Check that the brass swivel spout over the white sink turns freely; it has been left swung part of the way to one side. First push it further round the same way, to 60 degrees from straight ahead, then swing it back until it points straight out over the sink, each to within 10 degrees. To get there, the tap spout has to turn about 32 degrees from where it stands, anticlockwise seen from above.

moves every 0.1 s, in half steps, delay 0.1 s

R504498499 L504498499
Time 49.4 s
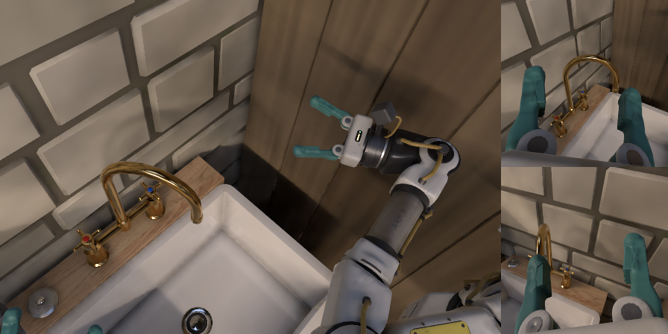C557 R531618346407507536531463588072e539624261 L455621271512507599594532487072e506570192

Re502482499
Re503450490
Re508422491
R503500500e514412492
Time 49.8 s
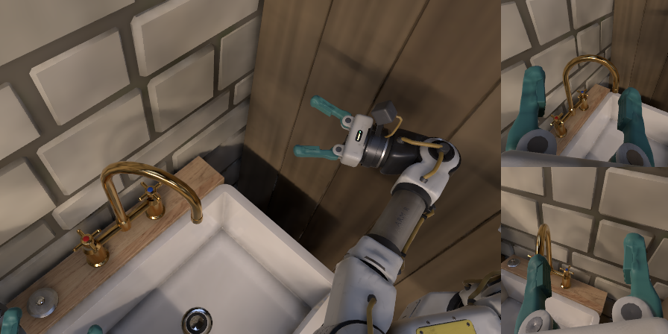C557 R531618346407507536531463587072e539620260 L455621271512507599594532487072e506570192

Re519412496 L504496502
R503502500e522418496
R492516493494502495500e520450483
R477536485487504490500e515488464
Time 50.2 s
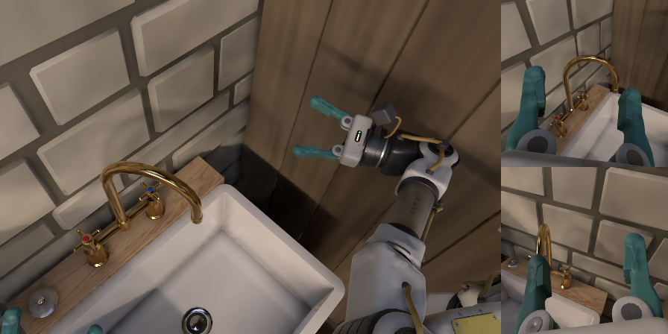C557 R531619346407507536531463588072e542604259 L455621272512507599594532487072e506570193

R460560472480506483500e517510443
R447578465475506479500
R439590461472508476500
R434596464469508475500e523512443
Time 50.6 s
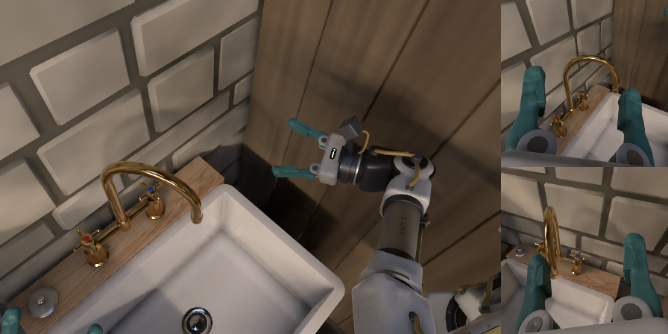C557 R522631341410522537530472591072e545603250 L455621272512507599594532487072e506570192

R432598468468508474500e521496465
R431598474468508474500e513492483
R427598479468508474500
R425596486468510474500
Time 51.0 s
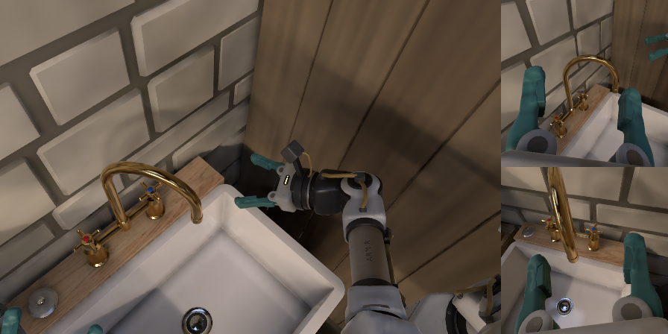C557 R508649336417543535531485594072e549604243 L455621272512507599594532487072e506570193

R427590492471508474500
R432582498472508476500
R442568506480506483500
R453554510487504490500
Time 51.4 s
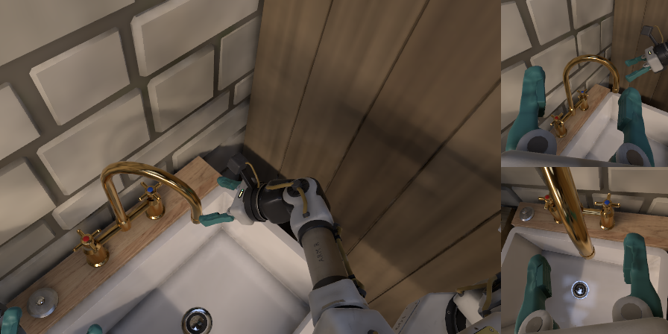C557 R496665334426560529534496594072e546605247 L455621272511507599594532487072e506570193

R467538512
R477524509
R489512506
hold
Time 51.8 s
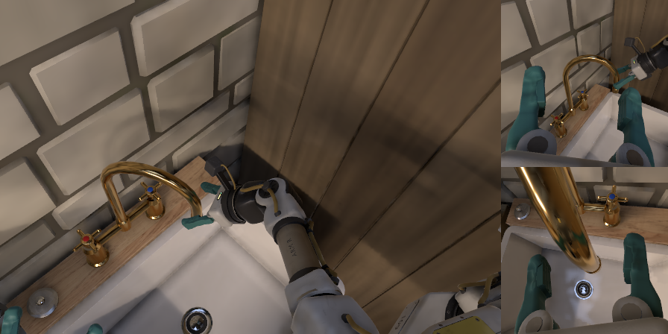C557 R487674336429565527536500593072e543609252 L455621272512507599594532487072e506570193

L504498499
hold
hold
hold
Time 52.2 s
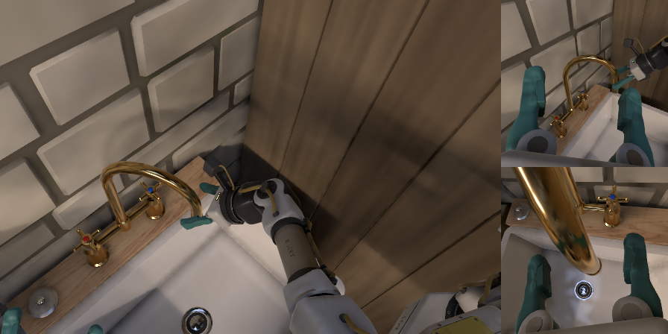C557 R487674336429565527536500593072e543609252 L455621271512507599594532487072e506570193

hold
R504496502
R506494501
hold
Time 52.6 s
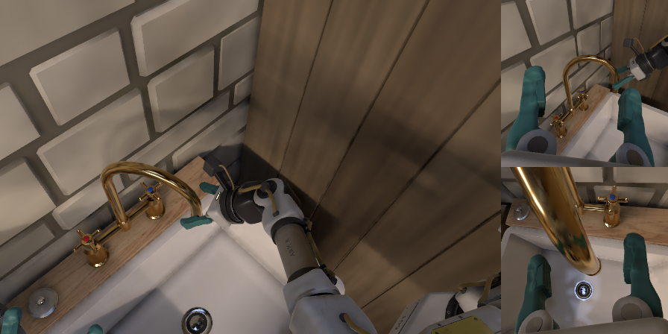C557 R487674336429565527536500593072e543609252 L455621272512507599594532487072e506570193

hold
hold
R495506504500500500460
R489510506500500500460
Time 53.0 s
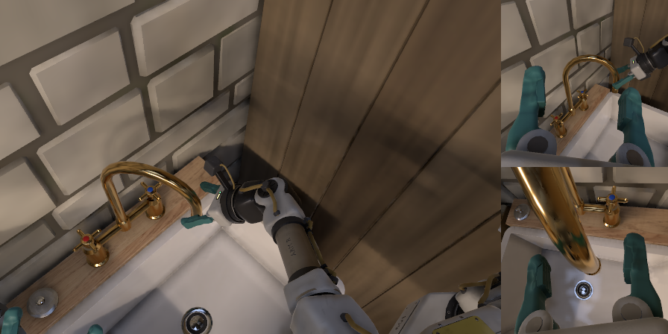C557 R487673336429565527536500593072e543609252 L455621272512507599594532487072e506570192

R491510504500500500460
R498504504500498500500
R506500511500492500500
R508498524500484500460
